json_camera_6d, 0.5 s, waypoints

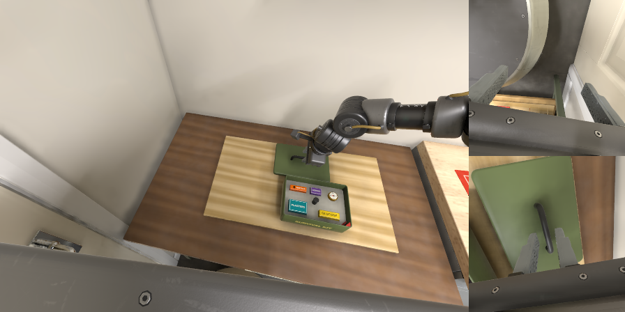R 265 0 769, -2 26 97, 18 -95 26, 25. L -270 642 885, 1 50 87, -94 -28 17, 110. Camera 1518, 0 -57 -82
{"right": {"position": [0.265, 0.000, 0.769], "rotation": [-0.982, -0.185, 0.025, 0.185, -0.949, 0.257], "gripper": 0.025}, "left": {"position": [-0.270, 0.642, 0.885], "rotation": [-0.328, 0.822, -0.465, -0.945, -0.277, 0.175], "gripper": 0.110}}

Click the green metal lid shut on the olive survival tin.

{"right": {"position": [0.264, 0.008, 0.800], "rotation": [-0.982, -0.185, 0.024, 0.185, -0.949, 0.256], "gripper": 0.025}, "left": {"position": [-0.270, 0.642, 0.886], "rotation": [-0.327, 0.822, -0.466, -0.945, -0.277, 0.174], "gripper": 0.110}}
